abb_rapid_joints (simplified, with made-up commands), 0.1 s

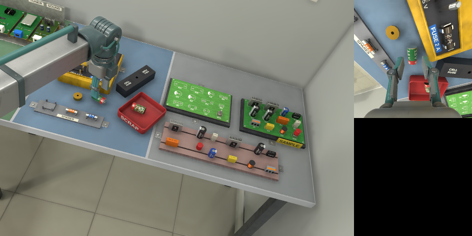R joints 23 85 188 188 0 -85 89, 816 -323 55, 0 0 -100, 93 -36 0, 39. Torso joints 652. Camera 56 -510 895, 66 -7 -75, 16 -96 23
MoveAbsJ [22.8,84.5,187.9,187.9,-0.3,-84.7,88.6], v10, fine, tool0;
g_MoveTo 39.2;
Set_torso [651.7];

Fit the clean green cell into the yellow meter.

MoveAbsJ [22.9,84.3,186.9,186.9,-0.1,-84.2,88.5], v40, fine, tool0;
